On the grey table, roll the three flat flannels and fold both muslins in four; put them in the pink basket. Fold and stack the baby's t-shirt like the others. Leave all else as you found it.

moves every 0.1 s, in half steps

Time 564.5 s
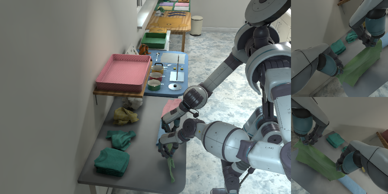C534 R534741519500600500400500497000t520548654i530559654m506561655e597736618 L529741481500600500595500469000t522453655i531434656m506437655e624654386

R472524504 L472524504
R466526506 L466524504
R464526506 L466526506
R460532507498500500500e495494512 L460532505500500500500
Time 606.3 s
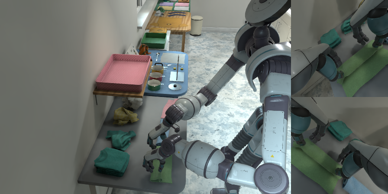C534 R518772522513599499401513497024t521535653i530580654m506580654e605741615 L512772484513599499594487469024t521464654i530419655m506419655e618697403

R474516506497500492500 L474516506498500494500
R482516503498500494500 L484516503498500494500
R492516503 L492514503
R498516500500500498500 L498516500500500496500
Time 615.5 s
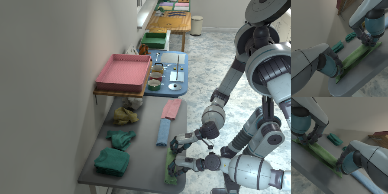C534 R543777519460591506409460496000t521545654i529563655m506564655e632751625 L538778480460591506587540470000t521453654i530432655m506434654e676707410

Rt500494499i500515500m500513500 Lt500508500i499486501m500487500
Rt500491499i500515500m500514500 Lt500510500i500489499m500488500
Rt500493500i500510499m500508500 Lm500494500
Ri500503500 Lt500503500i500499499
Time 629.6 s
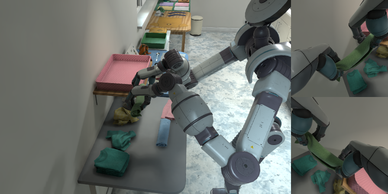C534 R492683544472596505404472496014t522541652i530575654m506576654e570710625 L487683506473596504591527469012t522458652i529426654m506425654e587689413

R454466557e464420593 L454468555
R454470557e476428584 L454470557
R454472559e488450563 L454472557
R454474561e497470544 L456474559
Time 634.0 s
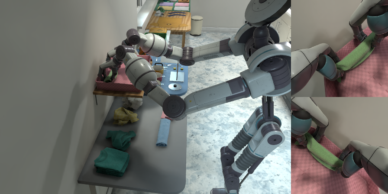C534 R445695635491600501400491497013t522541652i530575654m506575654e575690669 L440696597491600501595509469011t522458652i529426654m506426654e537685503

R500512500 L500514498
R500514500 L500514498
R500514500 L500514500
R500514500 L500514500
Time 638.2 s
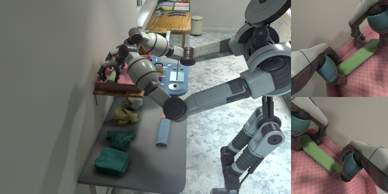C534 R449691634490599502401490497056t521520653i530596655m506596654e576691670 L443692596490599501595510469055t521480653i530404654m506404654e537686501

R508456499e495478510 L508456499
R510456497 L508456499
R510456497500500500500 L508456499
R508458499 L508458499
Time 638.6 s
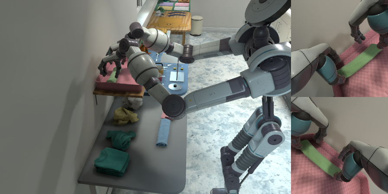C534 R451682634489599502401489497056t521520653i530596655m506596654e575687672 L445683596490599501595510469055t521480653i530404654m506404654e536682501

R504474500 L504472500
L502492500
hold
hold
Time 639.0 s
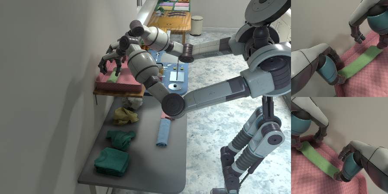C534 R451680634490599502401490497056t521520653i530596655m506596654e574686672 L445681596490599501595510469055t521480653i530404654m506404654e535680502

hold
hold
R502500500
hold
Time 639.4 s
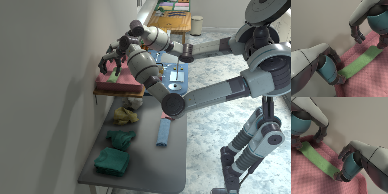C534 R451680634490599502401490497056t521520653i530596655m506596654e574685672 L445681596490599501595510469055t521480653i530404654m506404654e535680502

hold
hold
R526490494500500502500t500504500i500497500m500497500 L526490492500500502500t500496500i500503500m500503500
R553478486500500506500t500508500i500493500m500493500 L551478484500500506500t500493500i500507500m500507500
R569470479501500508500t500511500i500490500m500490500 L567470479501500508500t500490500i500510500m500510500
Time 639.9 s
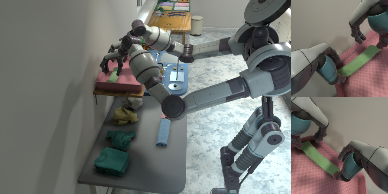C534 R455678633488599502401488497049t521524653i530593655m506593654e577687674 L450679594488599501594512469048t521476653i530408654m506407654e536682499

R571470477500500506500t500511500i500489500m500489500 L571468479502500506500t500489500i500510500m500510500e509512461
R569476477502500504500t500511500i500489500m500489500 L571474477500500506500t500490500i500510500m500510500
R568482475502500504500t500510500i500490500m500493500 L568482475500500504500t500490500i500510500m500510500
R572492467500500502500t500503500i500495500m500495500 L572490471500500502500t500499500i500501500m500501500
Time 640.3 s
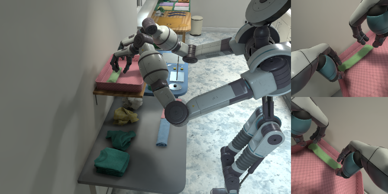C534 R470673628483598503402483497021t521537653i530579655m506579655e583690678 L464674590482598502594517469022t521463653i530421655m506421654e538686491

R578492465500500502500t500503500i500496500m500496500 L578492467500500502500t501496499i500503499m500502499
R583496460t500503499i500498499m500498499 L584494462t500499500i500503500m500503500
R587498458500500500500t500501500i500499500m500499500 L587498458500500500500t500501500i501500500m500500501e517518453
R587504456500500500500t500501500m500499500 L587502456t500497500i500501500m500501500
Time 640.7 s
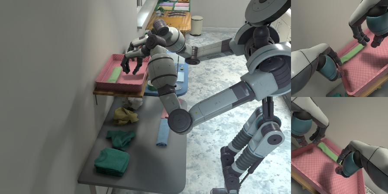C534 R486672620481598503402481497015t521541653i530575654m506576654e588695681 L480673582480598503593520469018t521462653i530423654m506423655e542691482

R583508456e525516510 L585506456498500500500t500498500i500501500m500502500
R581516456500500500500e525518508 L581514458m500502500
R577522459500500500500 L577520459500500500500i500500501
R573538457 L573536459t500499500i500501500
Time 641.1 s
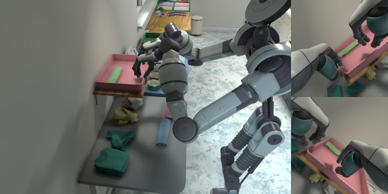C534 R503675612479598503402479497014t521541653i530576655m506575654e593699682 L497675574479598503593521469015t522460653i530424655m506424655e548696472

R567544457 L569544457t499500500i500501500
R561556456 L563556458
R557566460 L557564460
R550572463 L550572463
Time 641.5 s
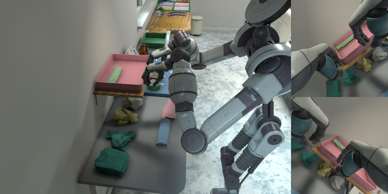C534 R516685603479598503402479497014t521541653i530576655m506575654e600707681 L510686565479598504593521469014t521459653i530425655m506424655e557704461

R544576467 L544576467498500500500e556532440
R534584472 L536584471498500498500e558530444
R526588476500500498500 L526588474e559528450
R519592481 L521592481500500496500e561530454
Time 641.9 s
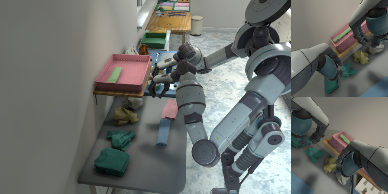C534 R523702597480598503402480497014t521541653i530576655m506575654e610716680 L517702559480598503593520469014t521459653i530425655m506424655e569711450

R515596483500498496500 L515596483e561528458
R513598487 L513596485500500498500e560526462
R511598487500500498500 L511598485500500498500e558522464
R513596487500500498500 L513598487500500498500e556520468
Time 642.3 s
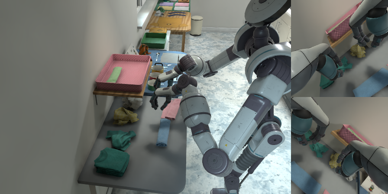C534 R526721594482598503402482496014t521541653i530576655m506575654e621722680 L520722556482598502593518469014t521459653i530425655m506424655e581716442

R517594487500500498500 L515594485500500498500
R521594487 L519594487
R525594488498502500500e556522496 L523592488500502500500
R527590488e554518498 L525590488
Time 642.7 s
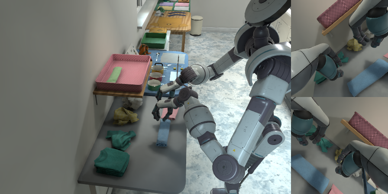C534 R530740591483598503402483497014t521541653i530576655m506575654e632728679 L524741553483598502593517469014t521459653i530425655m506424655e593720436

R529588490500502500500e554518494 L527588486500504500500
R531588488500502500500e553520490 L529588488
R533588488500504500500e551520490 L529588486
R533590488e551518490 L531590488500502500500t501500500
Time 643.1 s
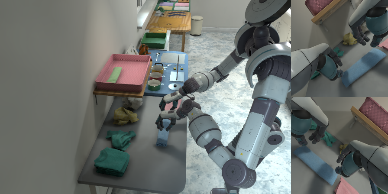C534 R536758589483599503401483499014t521541653i530576655m506575654e642731677 L530759551483599502593517467014t521459653i530425655m506424655e603722432

R531582490e547516489 L527582488
R520552495e530510492 L518552495
R508522497e512504497 L508522497502502500500
hold
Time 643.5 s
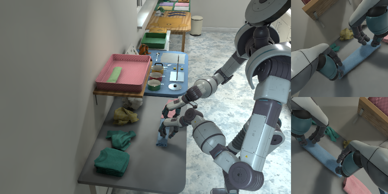C534 R541770588483598503401483499014t521541653i530576655m506575654e649734676 L534771549483598503593517466014t522459653i530425655m506424655e609723430

R498500500500502500500
hold
hold
hold
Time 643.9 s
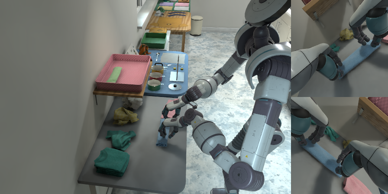C534 R540770588483598503401483500014t521541653i530576655m506575654e649734676 L534770549483598503592517466014t522459653i530425655m506424655e609723429

hold
L498500500
hold
hold
hold
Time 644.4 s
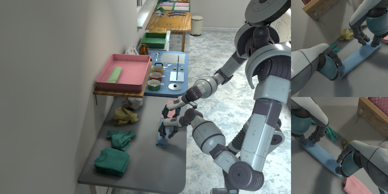C534 R540770588483598503401483500014t521541653i530576655m506575654e649734676 L533770549483598503592517466014t522459653i530425655m506424655e609723429

R502508500 L500508500
R502516500 L500516500
R502522500 L502522500
R500520500 L502520500
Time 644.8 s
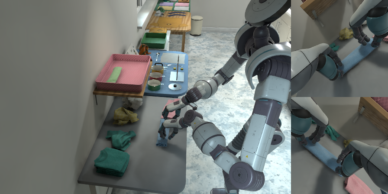C534 R541773588483599503401483500014t521541653i530576655m506575654e650734675 L533773549483598503592517466014t522459653i530425655m506424655e609724430

R502520500 L502520500
R502520500 L502520500
R502518500 L502518500
R502516500 L502516500
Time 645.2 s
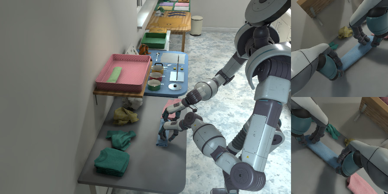C534 R541777587483599503401483500014t521541653i530576655m506575654e651735675 L534777549483598503592517466014t522459653i530425655m506424655e611725430

R500514500e500498504 L500514500
R500514500 L500514500
R498512500 L500514500
R500514500 L500514500e498500502
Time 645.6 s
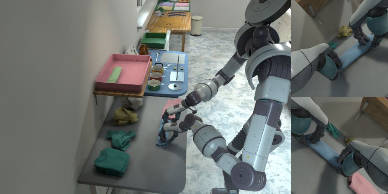C534 R541779587483598503401483500014t521541653i530576655m506575654e651735675 L534780549483598503592517466014t522459653i530425655m506425654e612725431

R500514500 L500514500
R502514500 L500514500
R500510500 Li500499500
Ri500499500 L500510498
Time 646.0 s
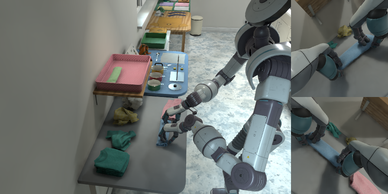C534 R541781587483598503402483500014t521541653i530576655m506575654e652735674 L534781549482598504592518466014t522459653i530425654m506425654e612725431

hold
R500504500
Ri500498499m499501500 Lm500498501
Rt500502500i500496499m500498500 Lt500498500i500501500m500501500
Rt500505500i500494500m500496500 L500508500498500498500t500496500i500504500m500504500
Rt500505500i500496500m500496500
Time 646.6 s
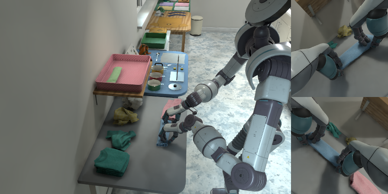C534 R541781587482598503402482500009t522544653i530573655m506573654e652735674 L534781549482598503592518466009t522457653i530426655m506428654e612725431

Rt500505500i500495500m500495500 Lt500496500i500504500m500503501
Rt500505500i500494500m500495500 Lt500496500i500505500m500504500
Rt500505500i500493500m500495500 Li500505500m500504500
Rt500505500i500492499m500495500 L502510498t499496500i500500499m500505500
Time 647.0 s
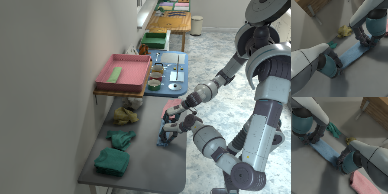C534 R541781587482598503402482500000t522549654i530569656m506568655e652735674 L534781549482598503592518466003t522453653i530429655m506430655e612726431

Rt500505500i500491499m500495500 Lt499496500i500500499m500505500
Rt500506500i500496499m500494500 Lt500496500m500506500
Rt500505499i500496499m500497499 Lt500496500m500500499
Rt500507497i499494498m500497498 Lt500495500
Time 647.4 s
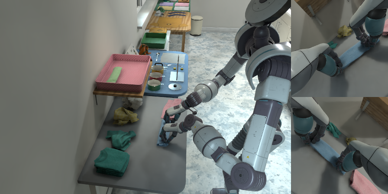C534 R541781587483598503402483500000t522551655i530565655m506565655e652735674 L534781549482598503592518466000t522449654i529428655m506432655e612726431

Rt500511496i499491497m500496498 Lt500498499m500502499
Rt501512496i499491497 Lt500496498i500503499m500505499
Lt501493497i500506498m500506499
hold
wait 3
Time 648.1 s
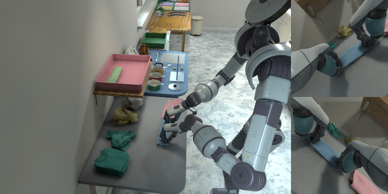C534 R541781587483598503402483500000t521552654i529564655m505564655e652735674 L534781549482598503592518466000t522448653i529428654m505434655e612726431

R498496502500500496500 L500502498500500496500
R496488502500500494500 L498494498497500492500
R494482502499500492500 L496486498497500490500
R494480500499500492500 L496480500497500492500
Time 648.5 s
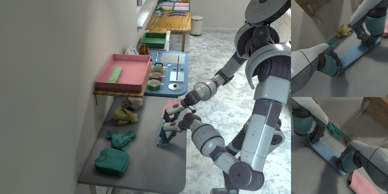C534 R541779588487599503401487500000t520552654i530564655m506562654e650735675 L533779549486599502593513466000t522448653i530428654m505435654e610725431

R494476500498500494500 L496478500499500492500
R494474500498500494500 L494476500500500494500
R494474500 L492474501500500494500
R494474500500500494500 L494474502
